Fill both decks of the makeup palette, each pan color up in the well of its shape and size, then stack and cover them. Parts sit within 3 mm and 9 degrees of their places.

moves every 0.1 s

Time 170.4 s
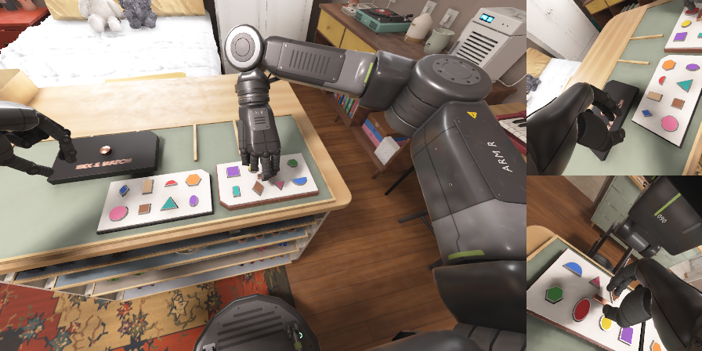C553 R504589321500600499521499402022t515529625i524565626m506566626r490540566l479539559e565542318 L409570305501600501463501407019t515470624i523436626m506436625r490460566l478460559e364546218

L436499493500492501500
R501499499 L438499493500492500500
L445499494500493500500
L453499495500494501500
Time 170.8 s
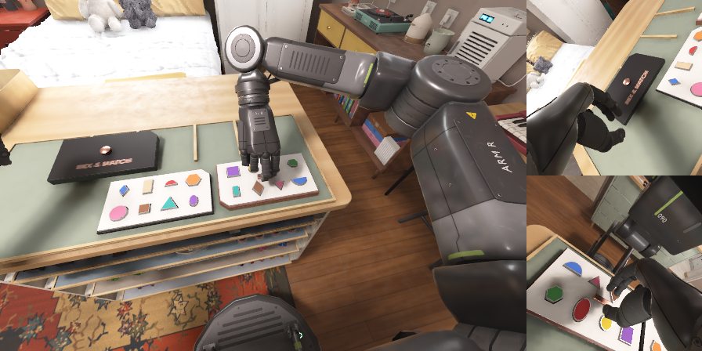C553 R504589321500600500521500402022t515529625i524565626m506566626r490540566l479539559e566542318 L383570303501600501473501404019t515470624i523436626m506436625r490460566l478460559e364549208

L465499496500496501500
L476498497500497501500
L488498498
hold
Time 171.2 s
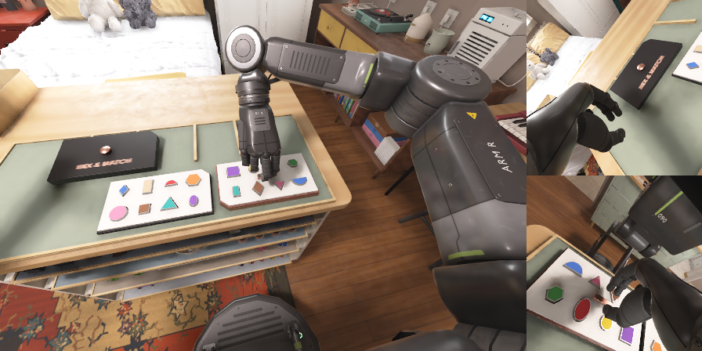C553 R504589321500600500521500402022t515529625i524565626m506566626r490540566l479539559e566543318 L371570302500600501478501402019t515470624i523436626m506436625r490460566l478460559e364549207

L501499499
hold
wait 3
R502499499 L503498500
hold
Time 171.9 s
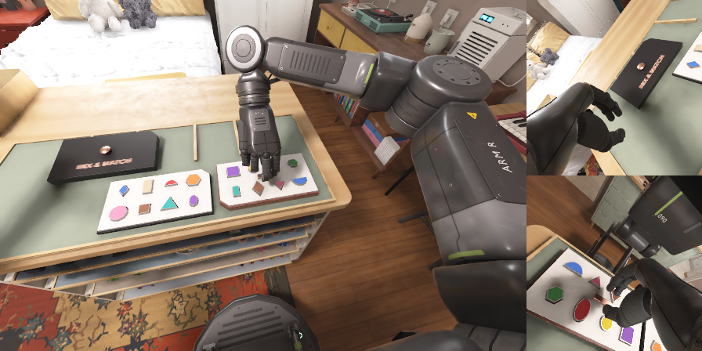C553 R504589321500600500521500402022t515529625i524565626m506566626r490540566l479539559e566542318 L371570302500600501478501402019t515470624i523436626m506436625r490460566l478460559e364549207

R502500500 L503498499
L502498499
hold
hold
R502506499501500500500
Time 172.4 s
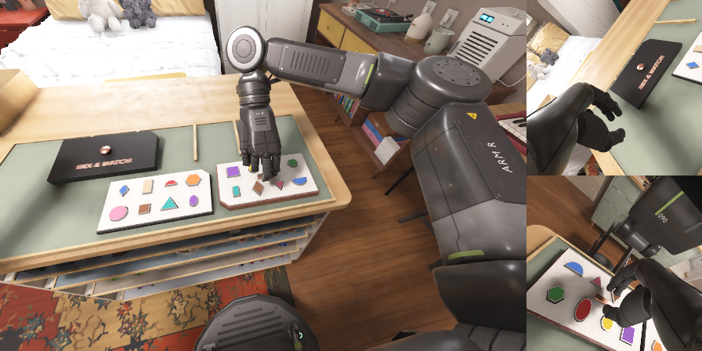C553 R504589321500600500521500402022t515529625i524565626m506566626r490540566l479539559e566543318 L371570302500600501478501402019t515470624i523436626m506436625r490460566l478460559e364549207

R503513499
R503514499
R501509499
R501504499
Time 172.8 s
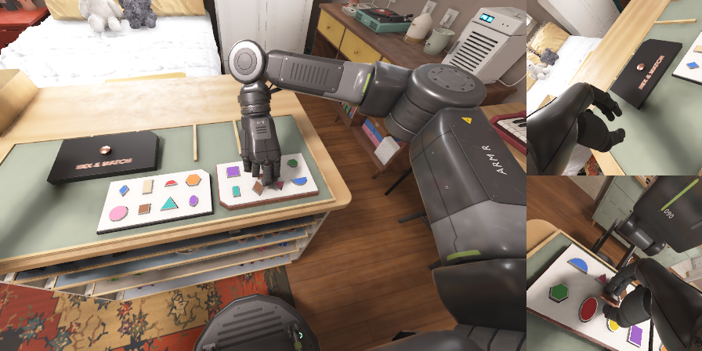C553 R505594321500600500521500402022t515529625i524565626m506566626r490540566l479539559e566545318 L371570302500600501478501402019t515470624i523436626m506436625r490460566l478460559e364549207

R501501499
hold
hold
Rt500506500i500493500m500494500
R501498499
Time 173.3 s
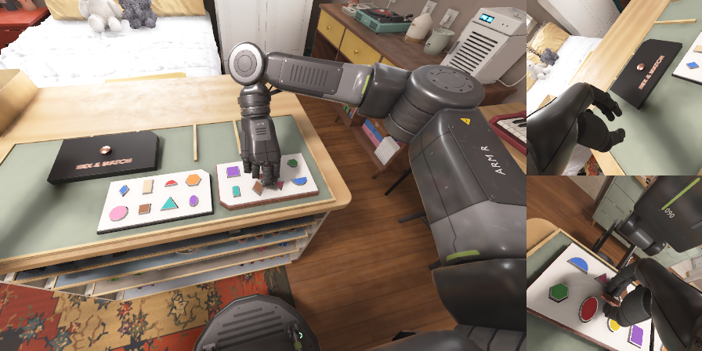C553 R505594321500600500521500402016t515532625i524562626m506562626r490540566l479539559e567546318 L371570302500600501478501402019t515470624i523436626m506436625r490460566l478460559e364549207

Rt500506500i500493500m500494500
R501499500t500505500i500493500m500494500
R501500500t500505500i500493500m500494500
Rt500501499i500496498m500498499
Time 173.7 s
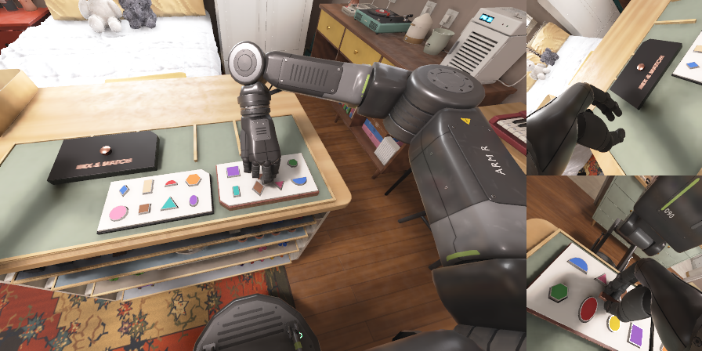C553 R505594321500600500521500402007t515535625i525557627m506557627r490540566l479539559e566546318 L371570302500600501478501402019t515470624i523436626m506436625r490460566l478460559e364549207

Rt501509497i498493497m500496497r500500499l500500499
Rt501517494i497491496m500493496r500500497l500500497
Rt502521491i497488495m500491495l501500497
R501499499t502520492r500500497
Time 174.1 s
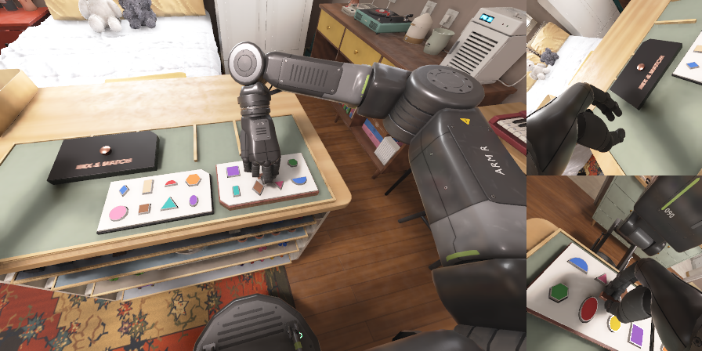C553 R505594321500600500521500402005t515537624i524556626m507557625r490540563l479539557e566546318 L371570302500600501478501402019t515470624i523436626m506436625r490460566l478460559e364549207

Rt502520492i498487495m499490495r500500497l501501498
R501497499m499491496l501501498
R501490499r500500497l500500498e500492499
R500482499500502500500l500500498
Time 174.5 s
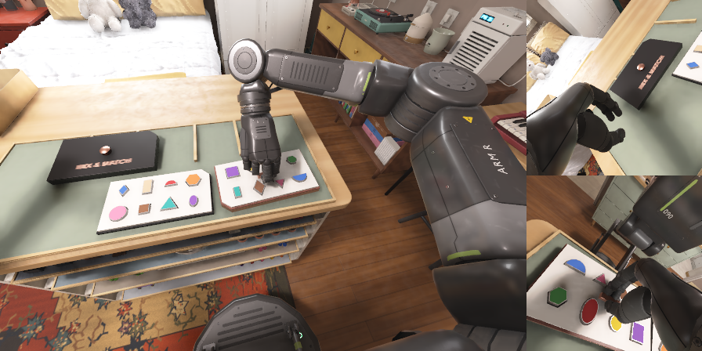C553 R505592321500600500521500402005t515537624i524555626m507557625r490540560l479540554e566545318 L371570302500600501478501402019t515470624i523436626m506436625r490460566l478460559e364549207

R495480498500509500500i497489496r500501497l500500498
R490484496500516500500
R486488496500522500500t503520492l500501498
R484492496500526500500r499501498e504496499
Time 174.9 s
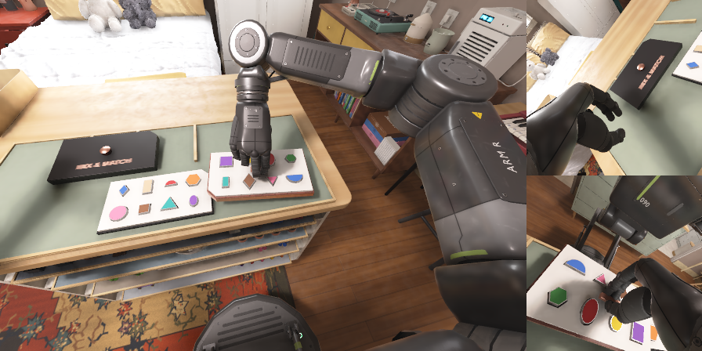C553 R500587320501600500496500400005t515537624i524556626m507557625r490541557l479541552e567542317 L371570302500600501478501402019t515470624i523436626m506436625r490460566l478460559e364549207

R483494495500529501500e508494498
R482496494500530501500e509495498
R482497494500530501500t504520492m498490495r500502499l500501500e509497498
R481498495500530500500e509498498
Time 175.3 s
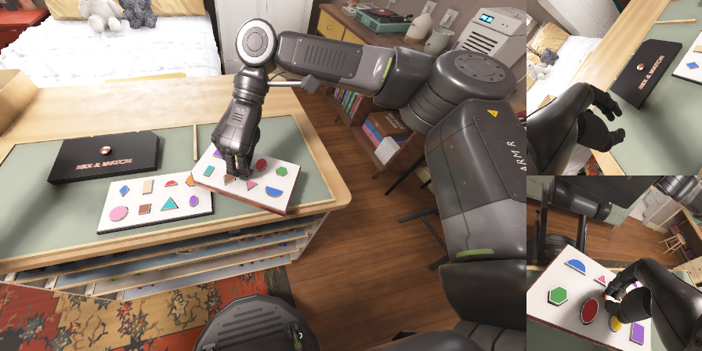C553 R491586318501600500454500411005t515537624i524556626m506557625r490543556l478542551e571540317 L371570302500600501478501402019t515470624i523436626m506436625r490460566l478460559e364549207

R481498495501530501500e510494497
R481499494501530501500e509493497
R481498495500530501500e509490496
R481499495500530501500e505486496
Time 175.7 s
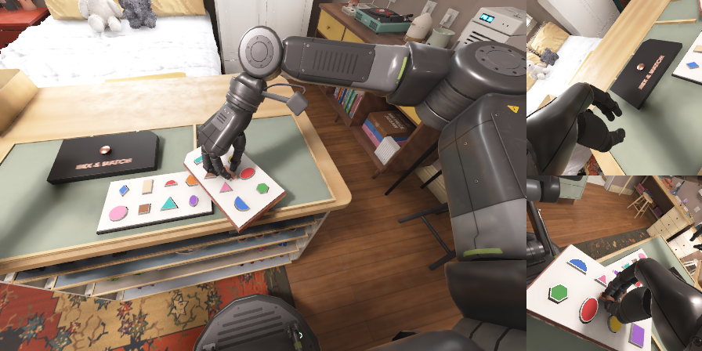C553 R483586316501600500421500439005t515537624i524556626m505557625r490543556l478542551e574537315 L371570302500600501478501402019t515470624i523436626m506436625r490460566l478460559e364549207

R481498495501531501500
R481498494501531500500
R481498494500530501500
R481498494500530501500e491469492
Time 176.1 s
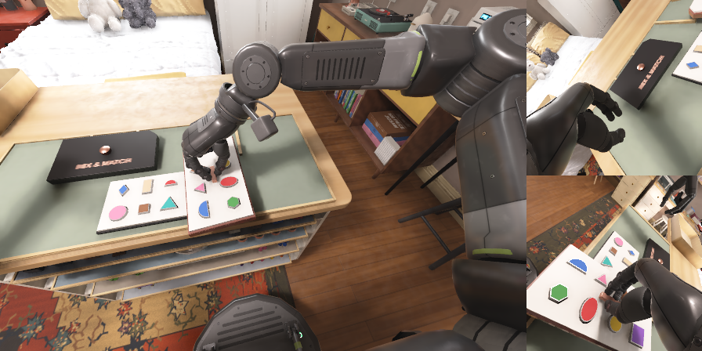C553 R474586314500600500402500479005t515537624i524556626m505557625r490543556l478542551e574529313 L371569302500600501478501402019t515470624i523436626m506436625r490460566l478460559e364549207

R481498495501531501500e484461489
R481498495501531500500e474453484
R481499494500530500500e466450479
R481498495500530500500i497487495m500491496
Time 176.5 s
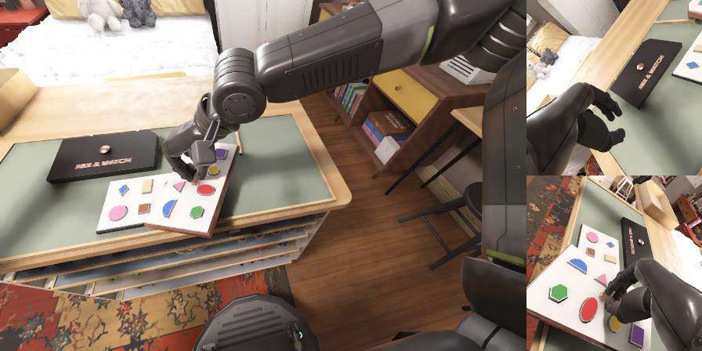C553 R466586312501600500402501522005t515537624i524556626m505557625r490543556l478542551e564510307 L371569302500600501478501402019t515470624i523436626m506436625r490460566l478460559e364549207

R481498494500531500500e458460475
R481498494501531500500e463480486
R481498495501531501500e469501499
R481498496500531501500e468507502
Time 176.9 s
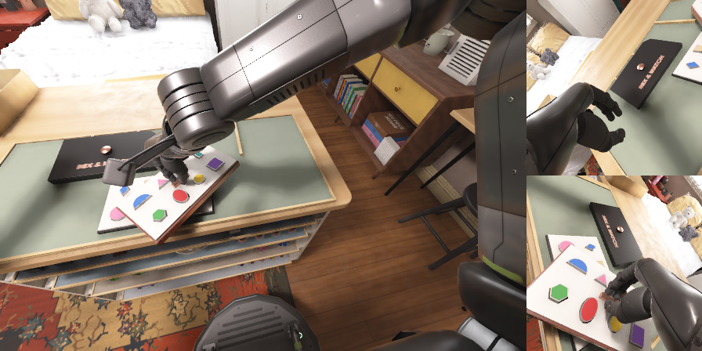C553 R458586311501600500421500562005t515537624i524556626m506557625r490543556l478542551e549501301 L371570302500600501478501402019t515470624i523436626m506436625r490460566l478460559e364549207

R481498496500531501500
R481498494500531500500
R482499493500529500500e459503490
R483499494500527500500e464514498
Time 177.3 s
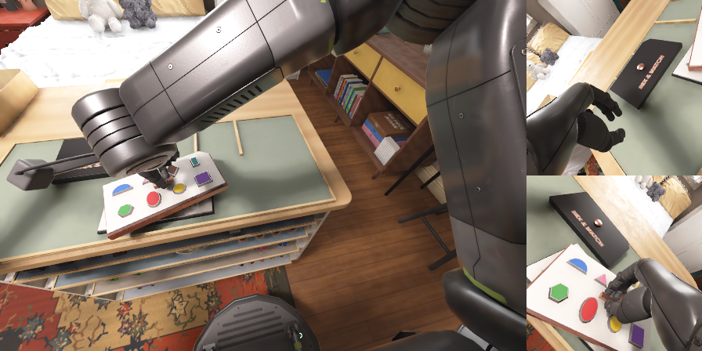C553 R449586309500600500455500589005t515537624i524556626m506557625r490543556l478542551e534502299 L371570302500600501478501402019t515470624i523436626m506436625r490460566l478460559e364549207

R486500496500524500500e469519502
R489502497501519500500e474519502
R493506498501513500500e480521505
R496510498500507500500e488521508
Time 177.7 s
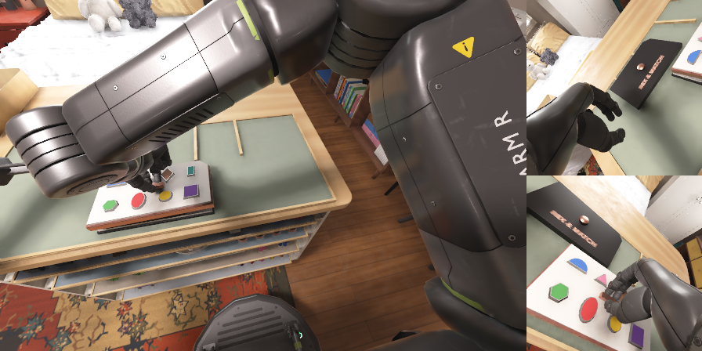C553 R445588308501600500478500598005t515537624i524556626m506556625r490543556l478542551e524510300 L372570302500600501478501402019t515470624i523436626m506436625r490460566l478460559e364549207

Re495513506
R501502499
hold
Rt502520493
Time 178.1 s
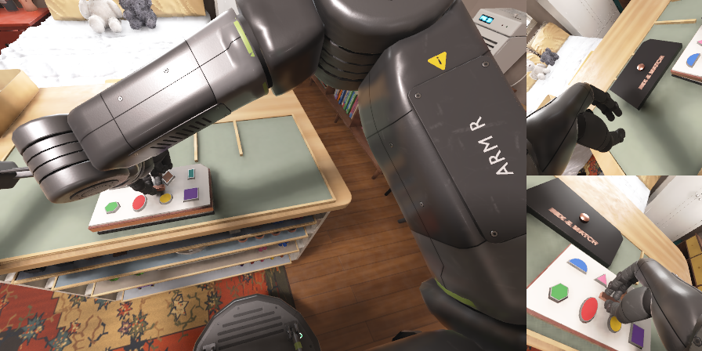C553 R444590308500600500479500598005t515537624i524556626m506556625r490543556l478542551e522514302 L372570302500600501478501402019t515470624i523436626m506436625r490460566l478460559e364549207

hold
R502499499501500501500
R502500499504500502500e499503501
R502501499505500502500
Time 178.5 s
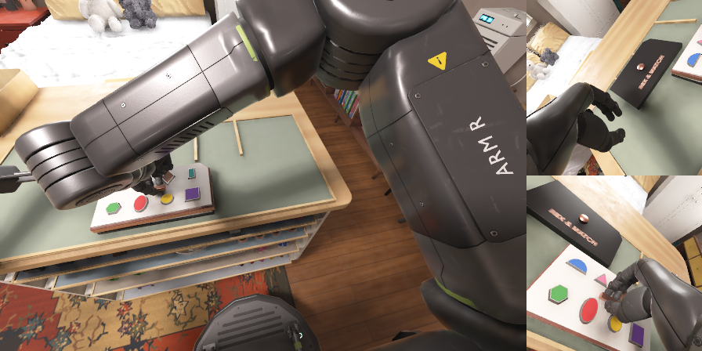C553 R445590308499600503479497598005t515536624i524556626m506557625r490543556l478542551e523514302 L372570302500600501478501402019t515470624i523436626m506436625r490460566l478460559e364549207

R501501499e499508504
R501501499e500512507
R501503499e500513507
R501503499e499511505 Le500499500
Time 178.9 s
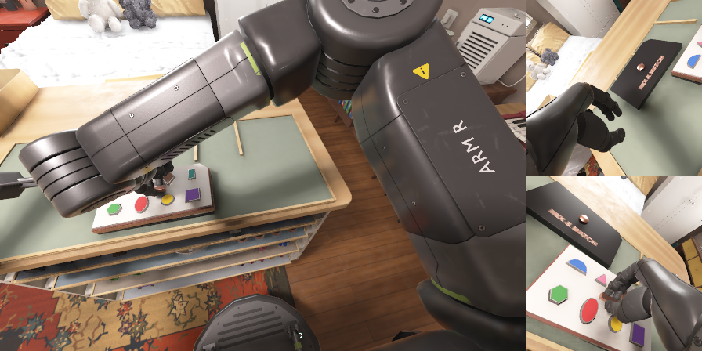C553 R444591308498600505479495598005t515537624i524556626m506557625r490543556l478542551e523517304 L372570302500600501478501402019t515470624i523436626m506436625r490460566l478460559e364549207

R501505499e499511505
Re499509504
hold
hold
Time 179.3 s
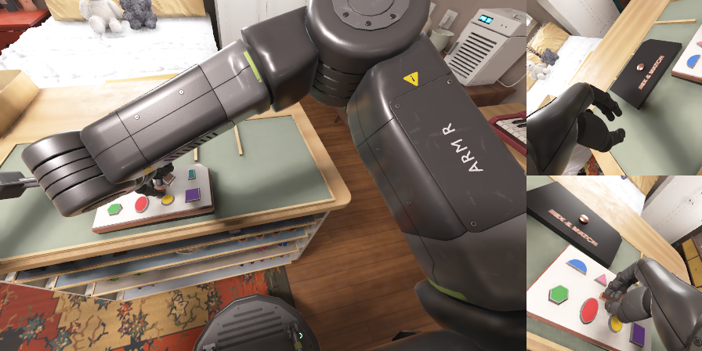C553 R444592309498600504479495598004t514537624i524556626m506557625r490543556l478542551e523521306 L371570303500600501478501402019t515470624i523436626m506436625r490460566l478460559e364549207

hold
R501501499
R501497499e500507503
R501497499500500500500e500510504 Le500500500
R502497500500501501500e500509504
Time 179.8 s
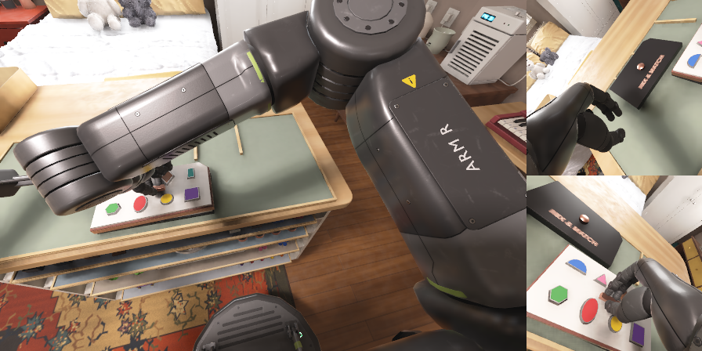C553 R445591308498600504479496598005t515536624i524556626m506557626r490543556l478542551e524523307 L372570302500600501478501402019t515470624i523436626m506436625r490460566l478460559e365549207

R502497499500502501500e498508502
R502499498500502500500e496510502
R501499499e497509502
R501499500e498508502
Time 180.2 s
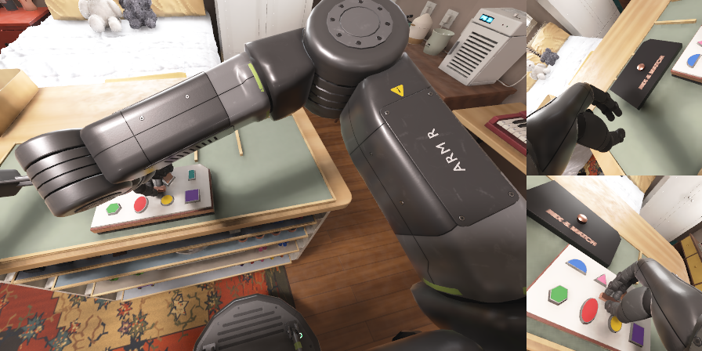C553 R445591308498600504481496598005t515536624i524556626m506557626r490543556l478542551e523526308 L372570302500600501478501402019t515470624i523436626m506436625r490460566l478460559e364549207

R501501500t504520492e499510503
R501502499e498512503
R501503499e497514503
R501503499e498513503
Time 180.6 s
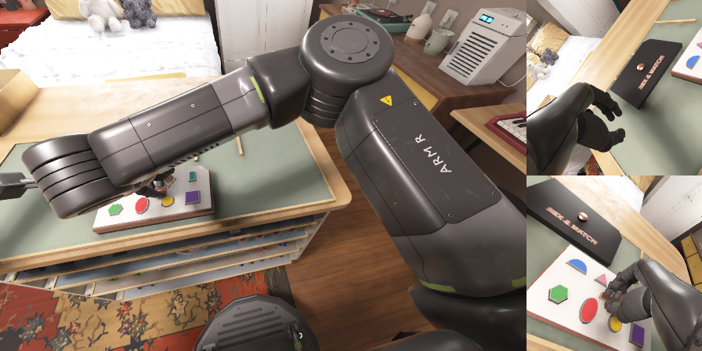C553 R444593308498600504481496598005t515537624i524556626m506557625r490543556l478542551e523531310 L372570302500600501478501402019t515470624i523436626m506436625r490460566l478460559e364549207

hold
hold
hold
Rt502510497i499493498m500495498 L506499505500505500500t500506500i500495500m500495500
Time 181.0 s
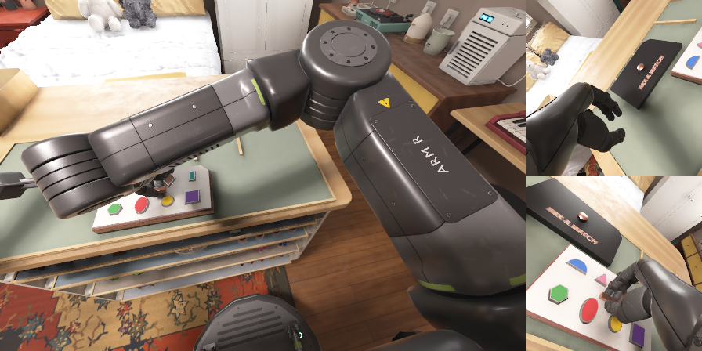C553 R444592308498600504481496598005t515537624i524556626m506557625r490543556l478542551e523532310 L372569302500600501477501403019t515470624i523435626m506435625r490460566l478460559e364549207

Rt501500500i500499500m500499500e498507501 L512499511500511500500t500508500i500492500m500492500
Rt500499500i500501500m500501500 L519499518501517501500e498494520
R501500499t500499500i499502500m500502500 L524498524502522501500e500492527
Rt500498500i499502500m500502500 L529497529502527501500
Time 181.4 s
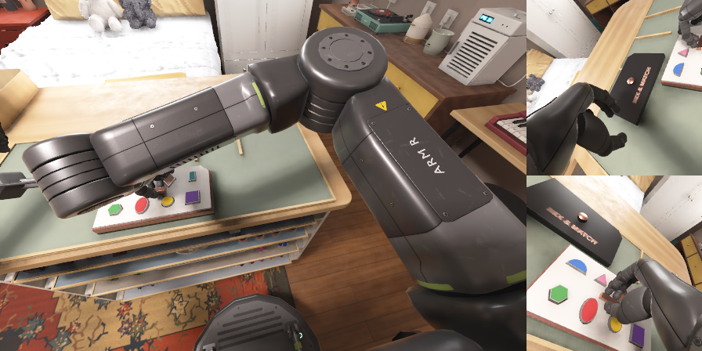C553 R444593308498600504481496598009t515535624i523558627m506558626r490543556l478542551e524534311 L380570311500600502452502412034t515478624i523428626m506428625r490460566l478460559e364547216

R502498499t500497500i500503500m500503500 L532500533502532501500
R502490500t500492500i500508499m500507500r500498504l501498502 L534503535502533502500
R504478500i500507499m500505500r500499503l500499503 L535506536503534502500
R512467502500499500500t500497500r500498507l501498506 L535511534503534502500
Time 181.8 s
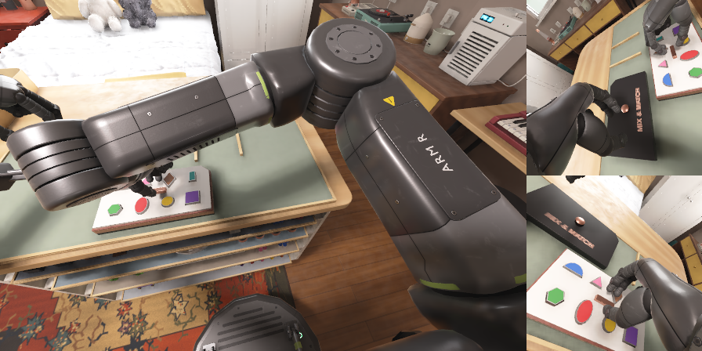C553 R445587308498600504481496598022t515528624i523565626m506564626r490542559l478540554e525532310 L394572326499600506416502445035t515478624i523428626m506428626r490460566l478460559e368545237

R522463505500497500500i500501500r500500504 L534518532502532502500e520501552
R536463511500495500500r500500504l500500503 L529525528502526502500
R548467515500494500500r500500502l500500502 L521529521502519502500
R556474517500494499500r500500502l500500502e563491508 L512527511501511502500
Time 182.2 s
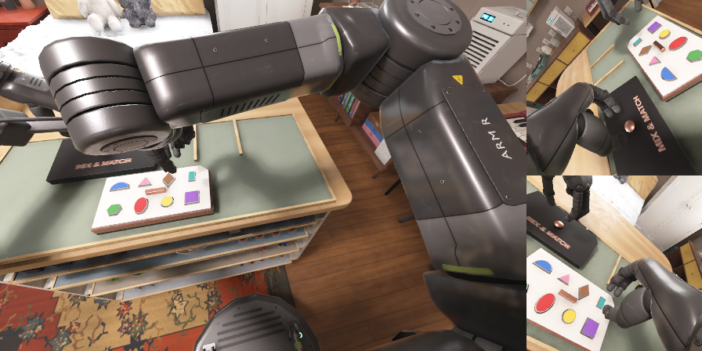C553 R461573313498600504474496596022t515528624i523565626m506564626r490541564l478540558e541525313 L404583337499600508403501477035t515478624i523428626m506428626r490460566l478460559e375547254

R558483517499493499500e566497504 L505521503500505501500
R559491517499492499500r500499501e571505501 L501511499
R560496518499492499500r500499501e572514497
R561498519499493499500e569521492
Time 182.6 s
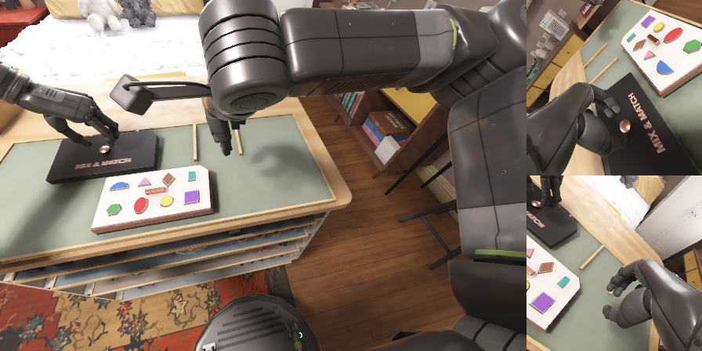C553 R486569321498600503463497593022t515528624i523565626m506564626r490540565l478539559e570527313 L404587337499600508402500479035t515478624i523428626m506428626r490460566l478460559e376550256

R562499519499493499500
R561499518499492499500 L501499499
R560499518499492500500
R561500519500493500500
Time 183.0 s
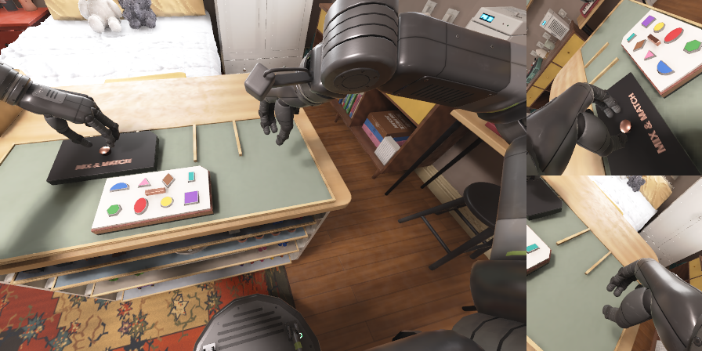C553 R511570329499600501453498588022t515528624i523565626m506564626r490540566l478539559e598537304 L404588337499600508402500479035t515478624i523428626m506428626r490460566l478460559e376550256

R561500519500493499500e554516461
R561499519499492499500
R558498518499492499500
R552500516500493500500
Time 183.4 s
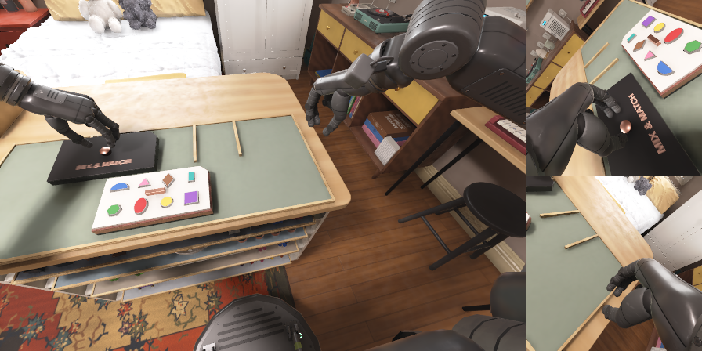C553 R536570337499600500444499583022t515528624i523565626m506564626r490540566l478539559e618544288 L404588337499600508402500479035t515478624i523428626m506428626r490460566l478460559e375550256

R544499514500495500500
R533499510500496499500
R523499507500497499500
R512499503
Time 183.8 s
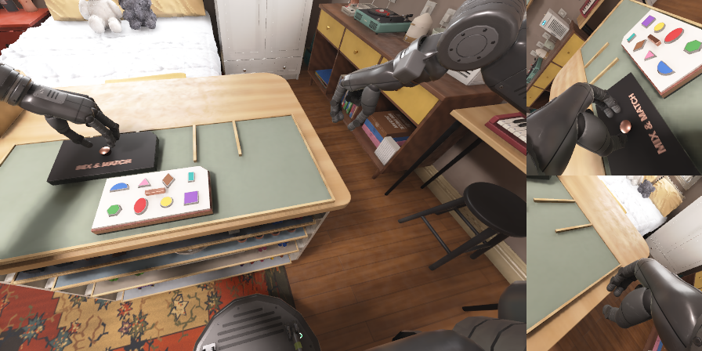C553 R549570341500600500439500580022t515528624i523565626m506564626r490540566l478539559e624547279 L404588337499600508402500479035t515478624i523428626m506428626r490460566l478460559e375550256

R504499500
R501499499500500500500
R500499499
L500499499
hold
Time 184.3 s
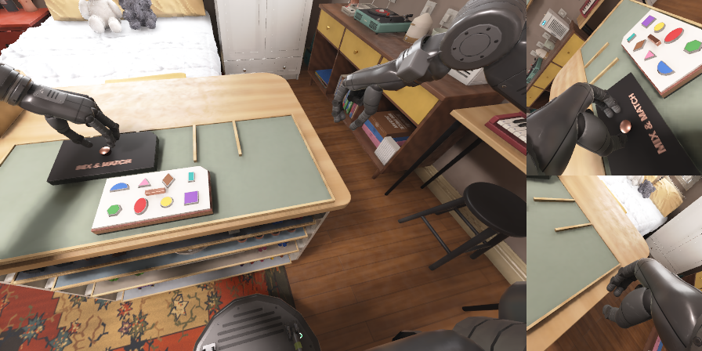C553 R549570341499600500439500580022t515528624i523565626m506564626r490540566l478539559e625547279 L404588337499600508402500479035t515478624i523428626m506428626r490460566l478460559e375550256

hold
R499499499 L499500499
L498500499
hold
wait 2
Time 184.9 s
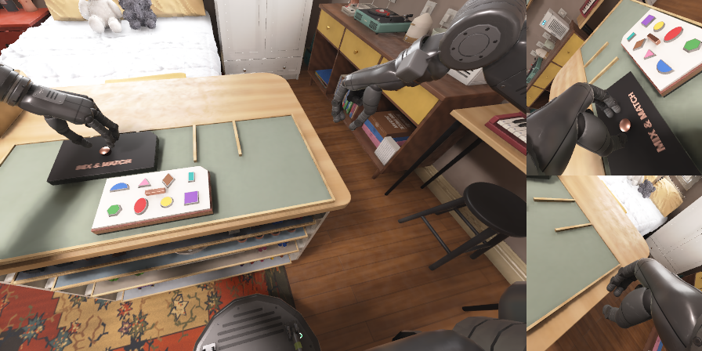C553 R549570341500600500439500580022t515528624i523565626m506564626r490540566l478539559e625547279 L403588337499600508402500479035t515478624i523428626m506428626r490460566l478460559e375550256

L501506498
L501513497501499500500
L500514498
L500509499
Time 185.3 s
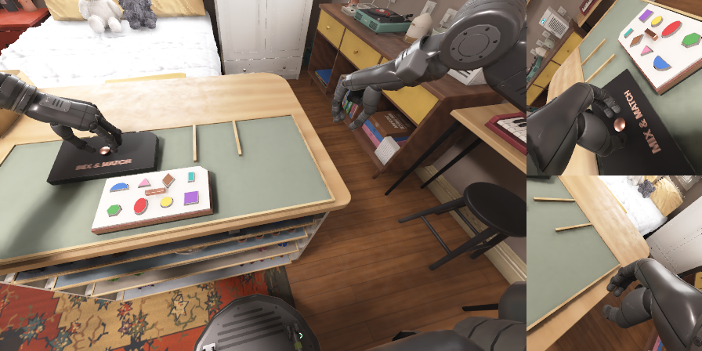C553 R549570341500600500439500580022t515528624i523565626m506564626r490540566l478539559e625547279 L403592337498600508402500478035t515478624i523428626m506428626r490460566l478460559e375552255

L500504499
hold
hold
Lt500495500i500506500m500505500
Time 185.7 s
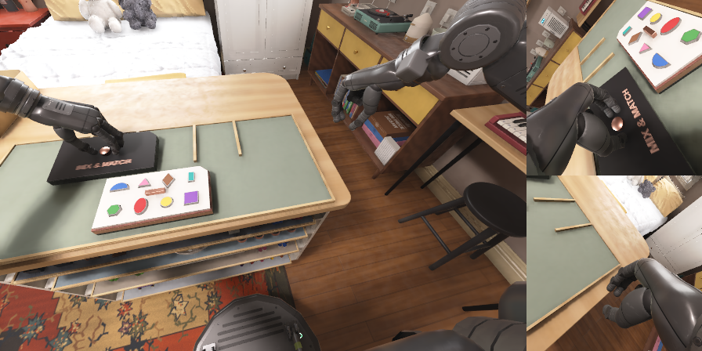C553 R549570341500600500439500580022t515528624i523565626m506564626r490540566l478539559e624547279 L403594337498600509402500478034t515478624i523428626m506428625r490460566l478460559e375553255

L500498499
Lt500495500i500507499m500505499
L500499499t500496500i500507499m500505499
Lt500496500m500505500
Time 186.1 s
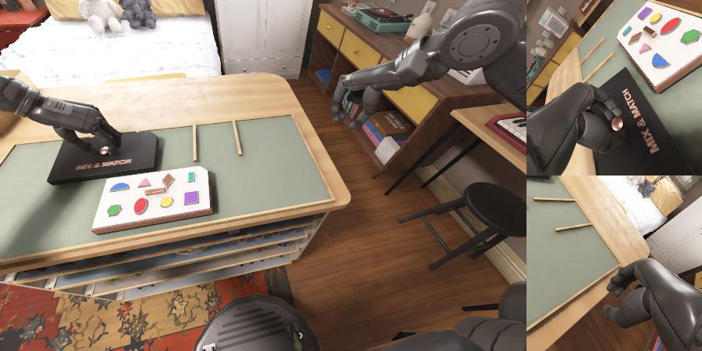C553 R549570341500600500439500580022t515528624i523565626m506564626r490540566l478539559e625547279 L403593337498600508402500478021t515472624i523437625m506435625r490460566l478460559e375553255

Lt500496500i500504500
Lt500501500i500499500m500504500
Lm500505500
Lt501489497i499505498m500504498r500500499
Lt502478493i499510497m500507496r500500497l500500497
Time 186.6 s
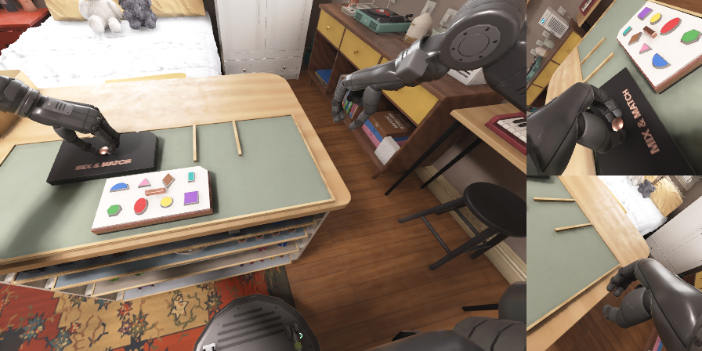C553 R549570341500600500439500580022t515528624i523565626m506564626r490540566l478539559e624547279 L403593337498600509402500478017t515471624i523438625m506438625r490460565l478460559e374553255

L500499499t502484496i499506499m500504498l501500497
L501497499t502484495i499507498m500506497r500500497
L501490499t502481494i499509497m500508496r500500497l501499498
L502481498t502480494i499510497m500509496l500500498
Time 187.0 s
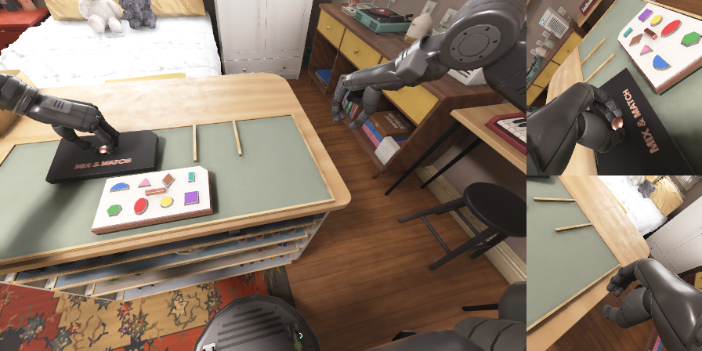C553 R549570341500600500439500580022t515528624i523565626m506564626r490540566l478539559e625547279 L404591337499600508402500478016t515470624i524438625m506438625r490460561l479460555e375552255

L508475493500500500500r500500497l500500498
L518473486499500500500t502479493i498511497m499510496l500500498
L530477478498500500500t503476491i497512496m499511495r500499497l500499498e494489488
L540483471498500500500t503473489i497514495m499512494l500499498
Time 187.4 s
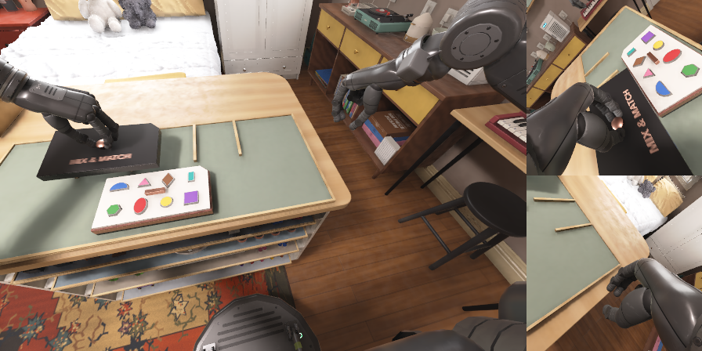C553 R549570341500600500439500580022t515528624i523565626m506564626r490540566l478539559e625547279 L413582330498600507402500478015t515469624i524438625m506438625r490459558l479459553e373548252

L547491466497500499500t503472489m499513494l500499498
L550496464497500499500r499499499
L548499464497500499500i498515494l500499499
L546500466498501498500e497497493
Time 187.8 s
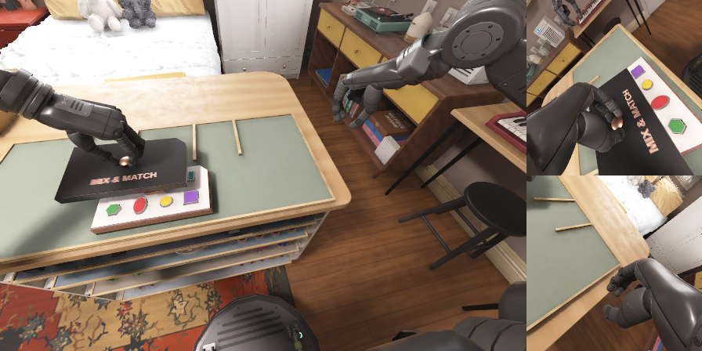C553 R549570341500600500439500580022t515528624i523565626m506564626r490540566l478539559e624547279 L433580315499600503402500479015t515469624i524439625m505438625r490458557l478458551e371547247

L538502472498500498500r500499499
L529506478498500499500
L517511487
R499499499 L508514494
